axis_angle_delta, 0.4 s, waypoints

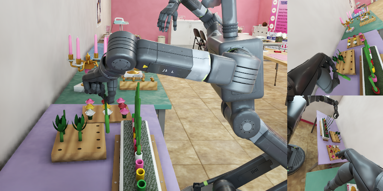R 290 -328 397, 0 0 -100, 50 86 0, 96, tips 15 -12 123, 21 106 124, 4 106 125, -13 107 122, -28 104 102. L 517 477 241, 5 -24 -97, -64 74 -22, 0, tips 18 -35 106, 19 -53 108, 7 -44 65, -10 -42 58, -22 -41 52. Base. Camera 385 1259 501, 2 -96 -29, -100 -3 3

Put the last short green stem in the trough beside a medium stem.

right position: -0.1 0.1 0.1
left position: -10.3 11.7 -0.1; rotation: -0.35 0.13 0.93 25.9; thumb: 0.1 -0.3 -0.1; index: 0.0 0.3 -0.2; middle: 0.0 0.0 0.0; ring: 0.0 0.0 0.0; little: 0.0 0.0 0.0
base: 0.0 0.0 0.0
